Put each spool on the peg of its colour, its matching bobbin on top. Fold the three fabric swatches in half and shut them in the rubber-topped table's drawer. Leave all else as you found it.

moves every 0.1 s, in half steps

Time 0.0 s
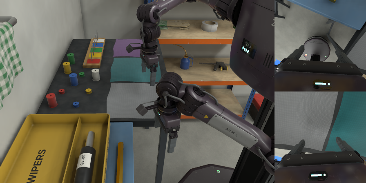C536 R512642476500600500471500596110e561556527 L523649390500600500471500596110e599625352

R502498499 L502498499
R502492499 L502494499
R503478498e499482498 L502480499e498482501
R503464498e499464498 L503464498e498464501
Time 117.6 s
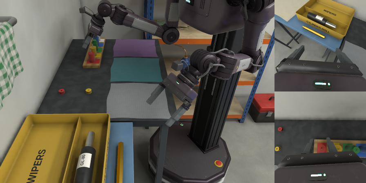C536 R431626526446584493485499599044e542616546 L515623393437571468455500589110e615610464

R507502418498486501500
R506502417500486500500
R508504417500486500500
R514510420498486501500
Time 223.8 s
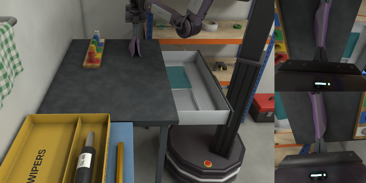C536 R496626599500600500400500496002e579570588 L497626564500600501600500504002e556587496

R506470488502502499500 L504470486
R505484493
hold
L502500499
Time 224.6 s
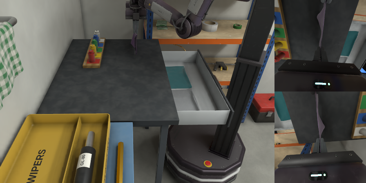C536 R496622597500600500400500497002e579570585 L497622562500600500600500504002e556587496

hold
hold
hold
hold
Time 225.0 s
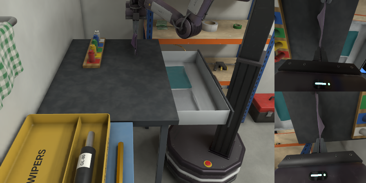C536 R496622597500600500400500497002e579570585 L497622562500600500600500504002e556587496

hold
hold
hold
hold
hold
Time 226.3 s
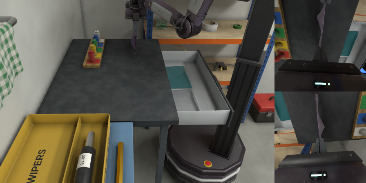C536 R496622597500600500400500497002e574564590 L497622562500600500600500504002e556587496

B494500506
B484499519
L505496496 B472498533
B461496545
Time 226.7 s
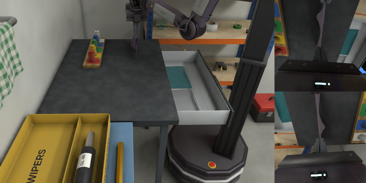C536 R497623588501600500400501492002e576565585 L500623554501600500600499510002e563587489

B451495555
B443494564
R508496501500498500500 B439494570
B438493573
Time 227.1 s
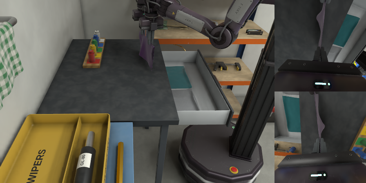C536 R509622554500600500404500472002e587565567 L519622521500600500596500528002e592587471

R502498503 B438492573
B440492570
B444494564
B452495556
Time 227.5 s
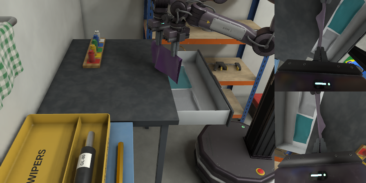C536 R529622521500600500412500452002e601564550 L545622491500600500588500548002e627587457

B461496546
L497500502499500498500 B472497534
B483499520
L497500502
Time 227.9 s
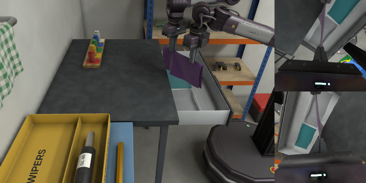C536 R542622506500600501418500443002e610564543 L561622478500600500582500557002e645587453

hold
hold
hold
hold
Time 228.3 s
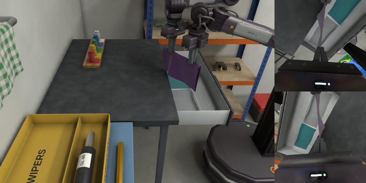C536 R541623506501600500418501443002e610564543 L560622478501600500582499557002e645587453

hold
hold
hold
hold
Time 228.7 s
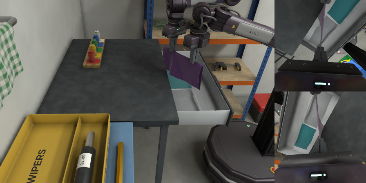C536 R542622506500600500418500443002e610564543 L561622478500600500582500557002e646587453

hold
hold
hold
hold
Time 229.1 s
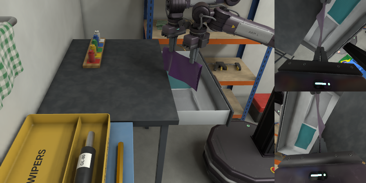C536 R541622506500600500418500443002e610564543 L561622478500600500582500557002e646587453

hold
hold
hold
hold
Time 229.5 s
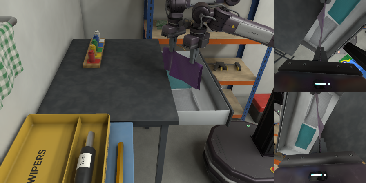C536 R541622506500600500418500443002e610564543 L561622478501600500582500557002e646587453

hold
hold
hold
hold
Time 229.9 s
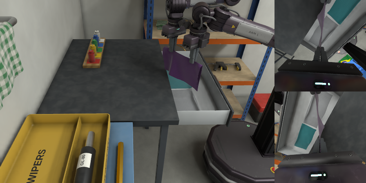C536 R541622506500600500418500443002e610564543 L561622478500600500582500557002e646587453

hold
hold
hold
hold
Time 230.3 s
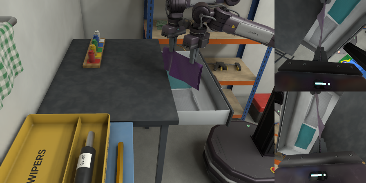C536 R541622506500600500418500443002e610564543 L561622478500600500582500557002e646587453

hold
hold
hold
hold
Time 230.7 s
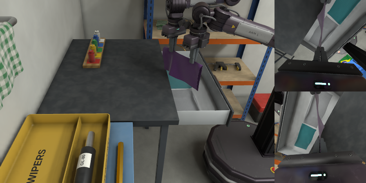C536 R541622506500600500418500443002e610564543 L561622478500600500582500557002e646587453

hold
hold
R505498519e507508505 L504500518
R507498538500502500500e517520505 L506502536500502500500
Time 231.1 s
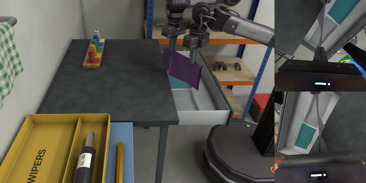C536 R541622507500600500418500443002e611565543 L561622479501600500582499557002e646587453

R508500549e518522506 L506502549
R506502553e517520509 L505502552
R505502545e514518512 L505502545
R505502532e510514510 L503502530
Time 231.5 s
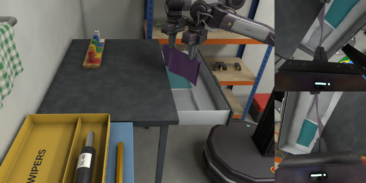C536 R542623518501600500417500444002e616570543 L561623489500600500583500556002e644586456

R505500516e502506509 L502502516
R504498505501500502500
hold
hold
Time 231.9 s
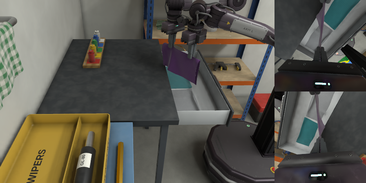C536 R542623520500600500417500444002e618572544 L561623492501600500583499556002e643586457

hold
hold
Re504504505
Re514512504
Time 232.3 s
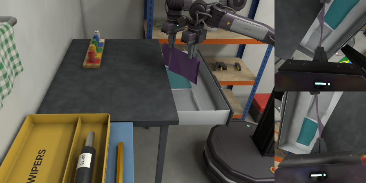C536 R542623520500600500417500444002e618572544 L561623492501600500583499556002e643586457

Re518516506
Re516514508
Re515512509
Re513510510
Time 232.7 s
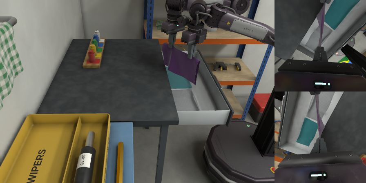C536 R542623520500600500417500444002e623576544 L562623492501600500583499556002e643586457

Re512510509
hold
R503498500e508506507
Re509506508
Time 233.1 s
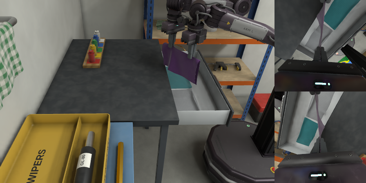C536 R542623520500600500417500444002e626578546 L561623492501600500583499556002e643586457

hold
hold
hold
hold
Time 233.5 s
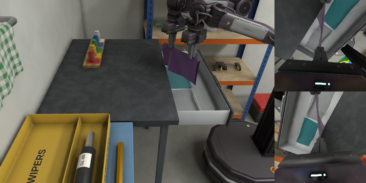C536 R542623520500600500417500444002e627579546 L562623492501600500583500556002e643586457

hold
hold
hold
hold
R517498502500506500500e515510506 L513498497500506503500
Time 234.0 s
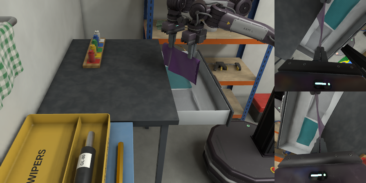C536 R542623520500600500417500444002e627579546 L561623492501600500583500556002e643586457

R535498506498512501500 L525498496500512503500
R552500508498516501500 L538500496500516500500
R563500509500518500500 L543500497500520500500
R573504509502522499500 L548504496500522500500
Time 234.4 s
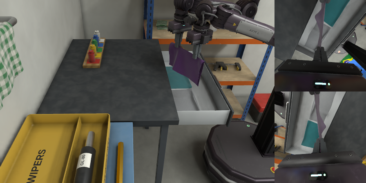C536 R552623521499600499411499454002e638585548 L568623491499600500589501546002e650588455

R579508509502524499500e566524522 L552508495500524500500
R581512510500526500500e569522527 L553512496499526498500
R583514508500526500500e571518526 L554516498499526498500
R583520508499526498500e569512527 L554520498500526500500
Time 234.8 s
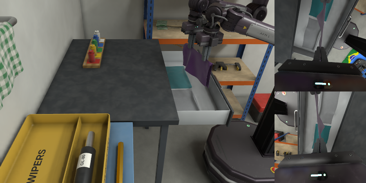C536 R570626523499600499404499472002e654590553 L580626490500600500596500528002e660590452

R580526508500526497500e569508530 L553524499500526500500
R575532507502522499500 L547530499500524500500
R568536505500520500500 L543536499500520500500
R554540504500518500500 L533542500500516500500
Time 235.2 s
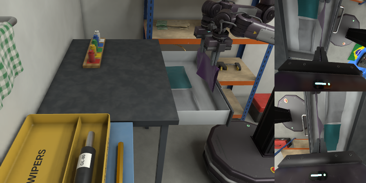C536 R586633525500600499401500489002e669591560 L590633490500600501599500511002e670591448

R540544502502512499500 L526544500498512501500
R524544501502508499500 L517542499500508500500
R514540502 L509540498500504500500
R507532502 L504532499
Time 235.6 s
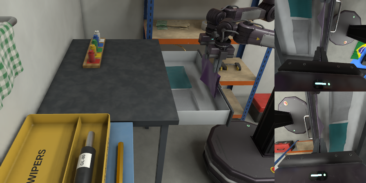C536 R592642525500600500400500496002e674590564 L594642491500600500600500504002e673590446

R501524502 L502524499
R501512502 L502512499
hold
hold
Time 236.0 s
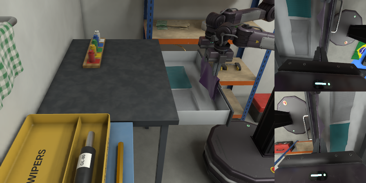C536 R593646525500600500400500496002e674590564 L594646491499600500600501504002e673590446

hold
hold
hold
hold
hold
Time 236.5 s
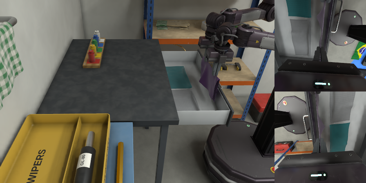C536 R593645525500600500400500496002e674590564 L594646491499600500600501504002e673590446

R504516502501502502500 L506516498
R507534502 L509532498499500498500
R510536503 L510534500
R510532503 L509530498
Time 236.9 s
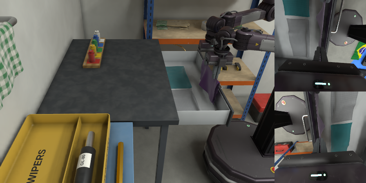C536 R594651525500600500400500497002e675590565 L595651491500600500600500504002e673590445

R506528501 L506528498
R500526500 L500526497
R491524502 L490526497
R484522500 L483524498
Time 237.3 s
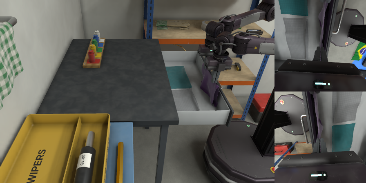C536 R593657525500600500400500496002e674590565 L595657491500600500600500504002e672591445

R479522499 L478522497
R474522500 L475520497
R472522499 L473520498
R470522501 L470522498
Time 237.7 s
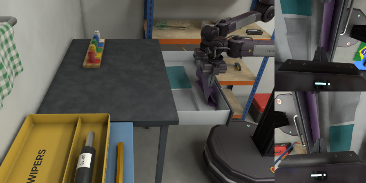C536 R588662525500600500400500497002e668591563 L589662490500600500600500504002e667591448

R467522500 L468524498
R464524500 L465524497
R463526498 L463526496
R463528498 L465528497
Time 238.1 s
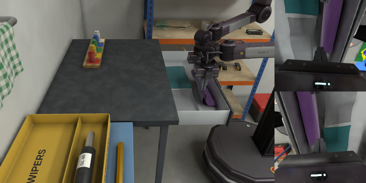C536 R580668525500600500400500496002e661591560 L582668490500600500600500504002e660590451

R464528500 L465528497
R466528499 L465526497
R469526499 L468526498
R470524501 L470526498
